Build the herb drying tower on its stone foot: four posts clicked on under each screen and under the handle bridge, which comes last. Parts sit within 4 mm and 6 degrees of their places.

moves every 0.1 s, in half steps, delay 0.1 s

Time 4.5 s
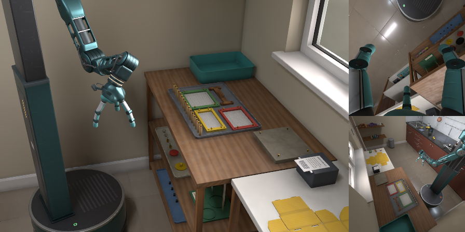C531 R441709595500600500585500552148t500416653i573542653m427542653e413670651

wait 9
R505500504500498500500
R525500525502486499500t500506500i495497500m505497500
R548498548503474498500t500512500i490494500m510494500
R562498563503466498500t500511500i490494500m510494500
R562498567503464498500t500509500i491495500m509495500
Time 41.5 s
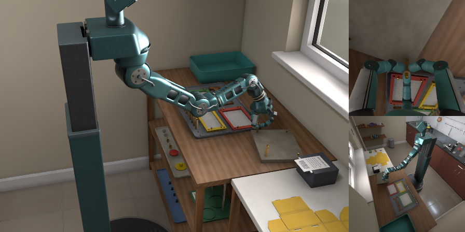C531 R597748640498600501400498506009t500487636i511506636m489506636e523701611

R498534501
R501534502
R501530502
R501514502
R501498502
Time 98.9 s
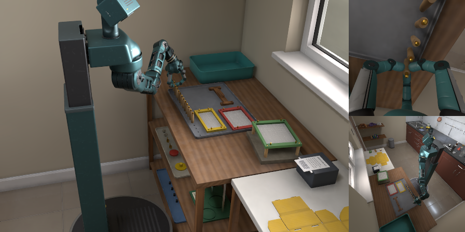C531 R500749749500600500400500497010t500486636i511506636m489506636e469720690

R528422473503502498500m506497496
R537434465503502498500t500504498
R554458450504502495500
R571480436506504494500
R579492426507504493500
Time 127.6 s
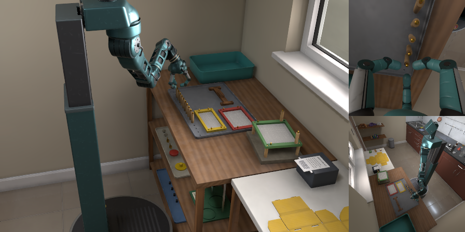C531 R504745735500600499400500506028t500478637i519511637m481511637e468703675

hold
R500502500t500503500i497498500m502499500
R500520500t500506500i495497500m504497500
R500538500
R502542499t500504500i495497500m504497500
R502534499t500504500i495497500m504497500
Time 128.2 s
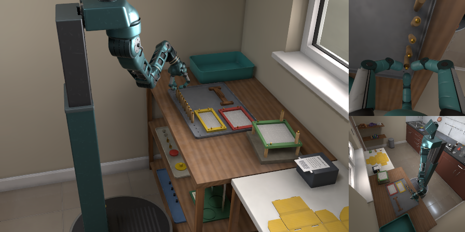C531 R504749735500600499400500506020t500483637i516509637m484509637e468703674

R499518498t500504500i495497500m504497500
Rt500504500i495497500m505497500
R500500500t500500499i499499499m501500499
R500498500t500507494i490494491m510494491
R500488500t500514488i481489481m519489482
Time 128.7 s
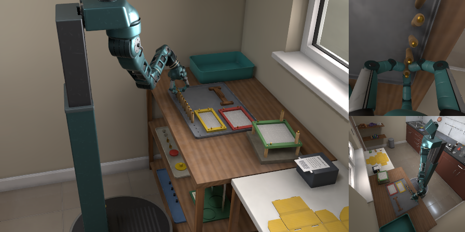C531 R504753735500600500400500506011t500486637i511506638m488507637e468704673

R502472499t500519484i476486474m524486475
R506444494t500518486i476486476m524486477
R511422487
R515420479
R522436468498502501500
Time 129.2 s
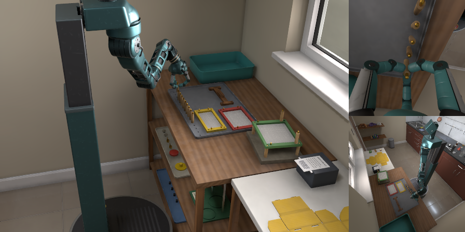C531 R505742734500600500400500506009t500488635i510506636m489507636e469703674

R535460450498504501500
R546480434500506500500
R558490418500508500500
R564492409500510500500
R566494408498510501500
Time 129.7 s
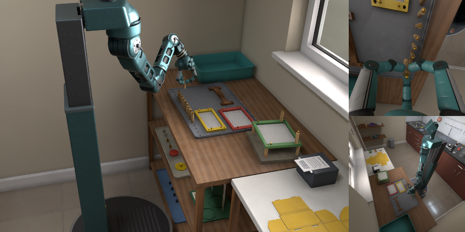C531 R515732719500600500400500510008t500488636i510506636m489507636e474706668

R566494408498512501500
R566494408499512498500
R566492408499512498500
R566492408500512500500
R566494408498514501500
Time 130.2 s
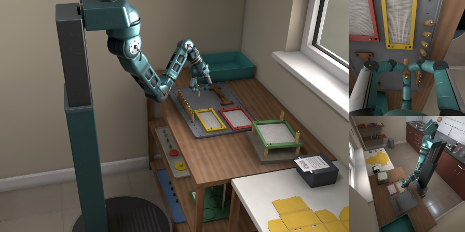C531 R532731694500600500402500520008t500488636i510506636m489507636e481711656

R566494408497514499500
R566492408499514498500
R564492409500514500500
R566492408500514500500
R566494408499514498500
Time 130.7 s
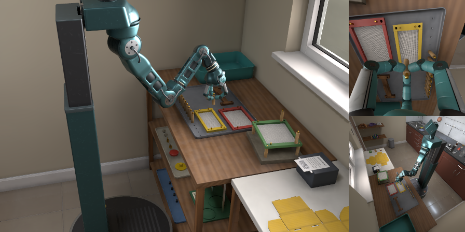C531 R549729670499600500405499532008t500488636i510506636m489507636e490711646

R565494406499516498500
R566492408499514498500
R566492408499514498500
R564494409500514500500
R566492408500514500500
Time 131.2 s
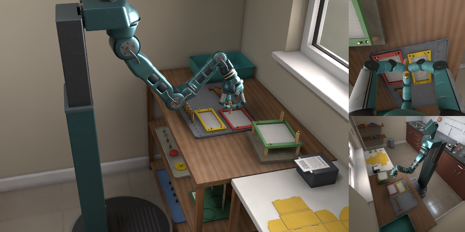C531 R566727645500600500410500544008t500488636i510506636m489507636e500708636

R566492408499512498500
R566492408499512498500
R564492409499512498500
R566492408499512498500
R565494406499510498500
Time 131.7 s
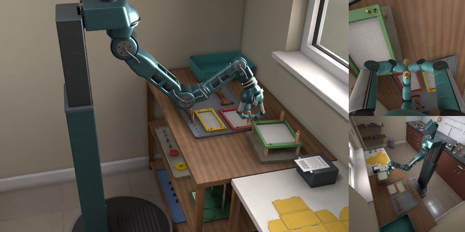C531 R583725621499600500416499555008t500488636i510506636m489507636e512700625

R564494409500508500500
R557498421499508498500
R548502433499506498500
R535512453
R522518470499502498500
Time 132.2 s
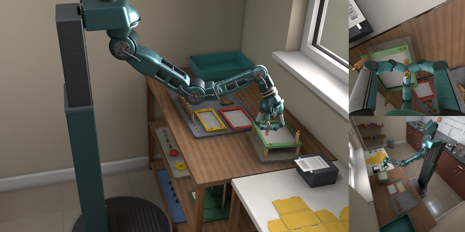C531 R599724598499600500421499561008t500488636i510506636m489507636e523687614

R511516487
hold
hold
R498500501
hold
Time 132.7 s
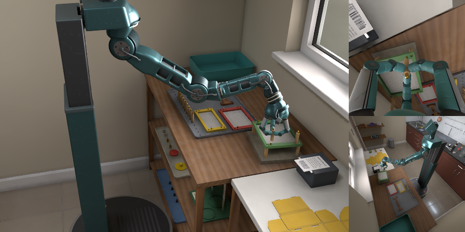C531 R602727594500600500421500562008t500488636i510506636m489507636e524685612

R498510501504500502500
R498520501505500504500t500517486i476486474m524486475
R499524498
R500526500
R498528501
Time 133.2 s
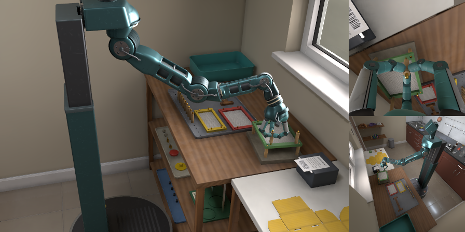C531 R601730594498600502421497562008t500488636i510506636m489507636e524684611

R498528501
R498530501
R498534501
R498534501t500518486i476486476m524486477
R498530501
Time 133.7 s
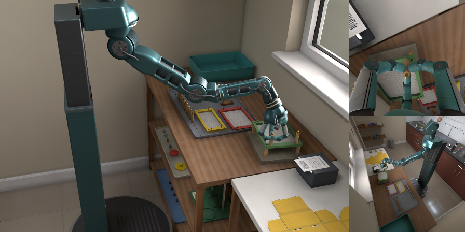C531 R601733594500600501421499562009t500488635i510506635m488507635e524685611

R498514501
R498498501
R498496501
R498496501
hold
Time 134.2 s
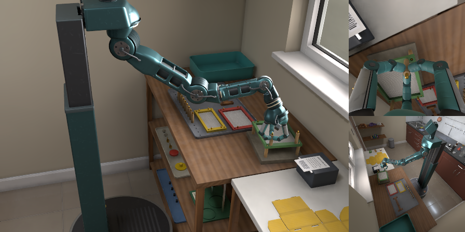C531 R601733594498600502421497562009t500488635i510506636m489507636e524685611

hold
hold
R502500499t500514489i481489482m519489483
R500502500t500505497i493496495m507496495
R500502500t500499500i500500501m500500501
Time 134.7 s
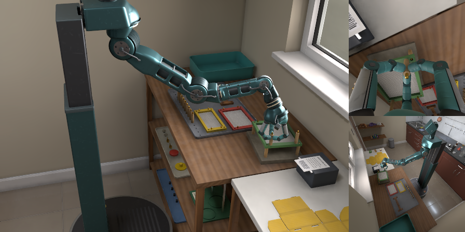C531 R601733594498600502421497562008t500488636i510506636m489507636e524685611

R500498500t500498500i501501500m499501500
R498476501t500498500i502501500m498501500
R498454504t500498499i502501499m498501499
R491446515t500495499i506503499m495503499
R477458531501498502500t500493500i507504500m494503500
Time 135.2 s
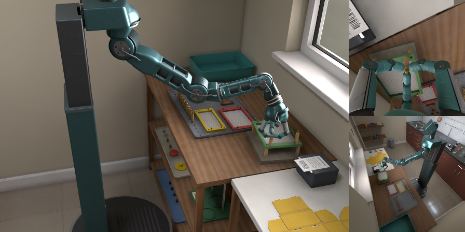C531 R601728594498600502421497562013t500485636i512507636m487508636e524684611

R460474553501494502500t500494501
R448486572500492500500
R441500583498492501500
R437510588498492501500
R437514588500490500500
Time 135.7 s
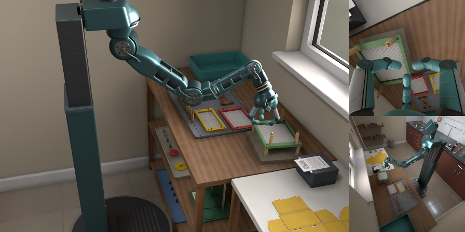C531 R591722609498600501418498558027t500478636i519511636m481511636e518693619

R435516589501488502500
R436514586501488502500
R437514588501488502500
R437514588500488500500
R437516588498486501500
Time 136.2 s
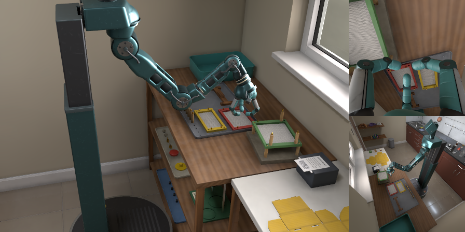C531 R574725633498600501413498549028t500478636i519511636m481511636e506705630

R435516589498486501500
R437514588501486502500
R436514586501486502500
R436514586500486500500
R435514589500486500500
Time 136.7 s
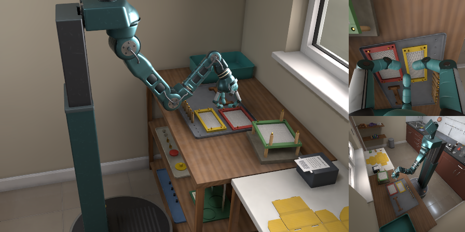C531 R557729656499600500408499538028t500478636i519511636m481511636e494711640

R437514588500486500500
R437514588500486500500
R436516586501486502500
R436514586501486502500
R437514588502486499500
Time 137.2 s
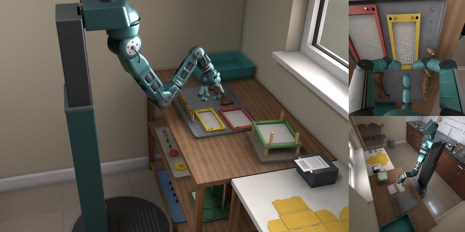C531 R540733679499600499403499526028t500478636i519511636m481511636e484713648

R437514588502486499500
R437514588500488500500
R437512588500488500500
R437514588500488500500
R436516586503490501500
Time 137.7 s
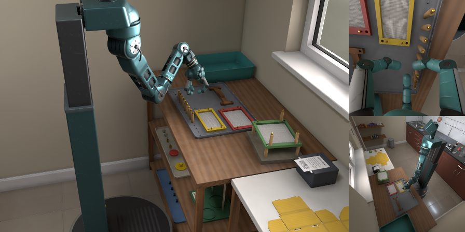C531 R524737703500600499401500514028t500478636i519511636m481511636e476712658

R437516585503492501500
R446516576500494500500
R454518563500494500500
R469522545
R479524527503498501500
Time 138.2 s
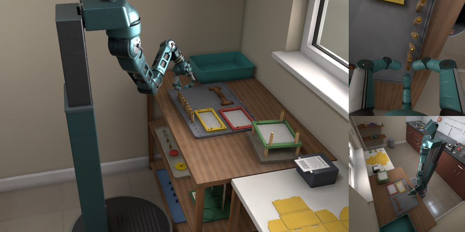C531 R509741724500600499400500507028t500478636i519511636m481511636e470707668

R491516512
hold
hold
hold
hold
R499522498t500503500i498499500m502499500
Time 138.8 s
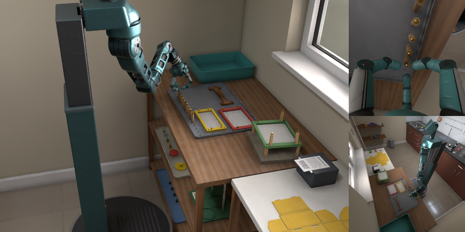C531 R506745728500600500400500506028t500478636i519511636m481511636e469707669

R499540498t500505500i496497500m504498500
R499544498t500505500
R500532500t500504500i496497500m504498500
R501518497t500504500i496497500m504498500
R500506500i496497500m504498500
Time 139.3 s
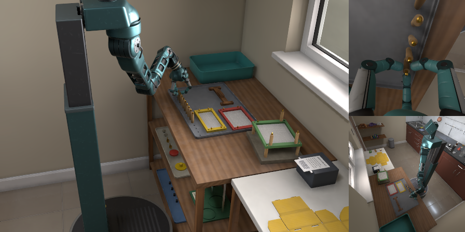C531 R506753728500600500400500506018t500483636i515509637m485509636e468708667

Rt500504500i496497500m504498500
R500498500t500504500i495497500m504498500
R500486500t500503498i495497497m505497497
R502472499t500510492i486492487m514492488
R507446493t500516485i478487476m522487477
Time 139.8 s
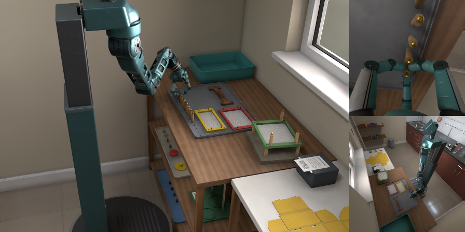C531 R506753727500600500400500506010t500487637i511506638m488507637e468708667

R514428484t500518484i476486474m524486475
R521424480t500517485i476486475
R527434474498502501500
R541456463498504501500
R553476449500504500500
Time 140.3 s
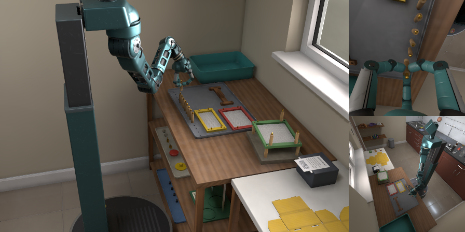C531 R510736723500600500400500506008t500488635i510506636m489507636e471706669

R566488436500506500500
R573490427500508500500
R578490424498508501500
R576492425497508499500
R577492427499510498500
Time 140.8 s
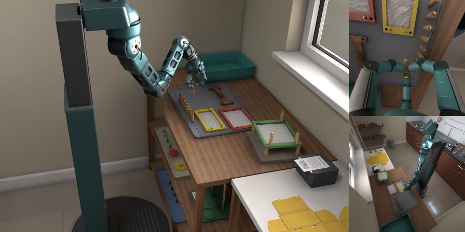C531 R527731707499600500401499512008t500488635i510506636m489507636e479708662

R577490427500510500500
R579490426500510500500
R579490426499510498500
R576490425499510498500
R576490425500510500500
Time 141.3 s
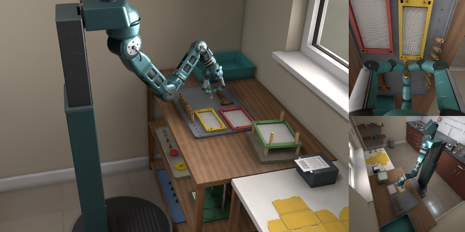C531 R548729687499600500402500521008t500488635i510506636m489507636e490708654

R576490425500512500500
R577490427499512498500
R577490427499510498500
R576490425500508500500
R576490425500508500500
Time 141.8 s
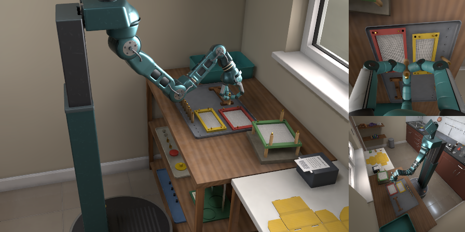C531 R568727667499600500405499530008t500488635i510506636m489507636e502704646

R576492425501508497500
R576492425501508497500
R574494429499508498500
R564496440499506498500
R551502453499504498500
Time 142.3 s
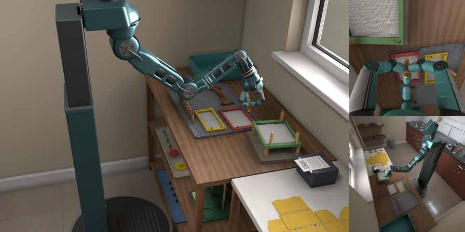C531 R588724647499600500407499537008t500488635i510506636m489507636e514695637

R534510467
R521516480
R509514492
hold
hold
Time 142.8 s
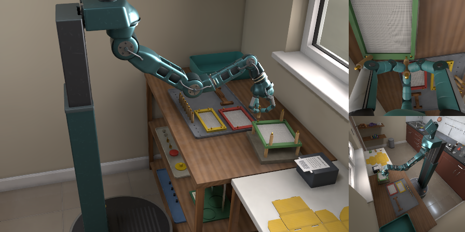C531 R596727639500600499408500539008t500488635i510506636m489507636e519691633

hold
R498510501502500503500
R498520501503500505500
R500526500t500517486
R499526498501500502500
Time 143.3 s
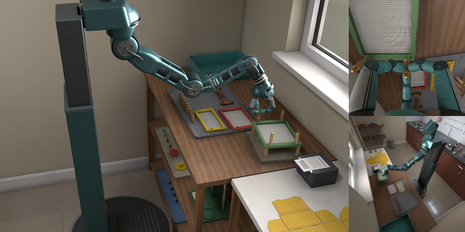C531 R596729639498600501408498539008t500488635i510506636m489507636e519691633

R499528498
R500528500
R500528500
R500534500
R500534500
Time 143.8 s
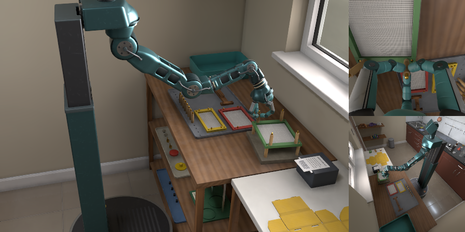C531 R596733639498600501408498539009t500488635i511506636m489507635e518691633

R500530500
R500514500
R498498501
R500494500
hold
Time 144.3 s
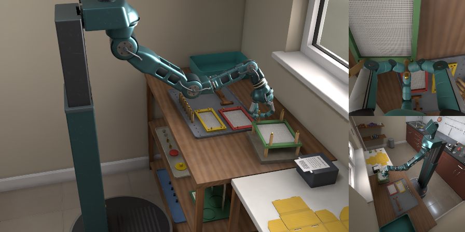C531 R596733639497600501408497539009t500488635i510506636m489507636e518692633

hold
hold
hold
hold
R500502500t500509493i486492489m514492489
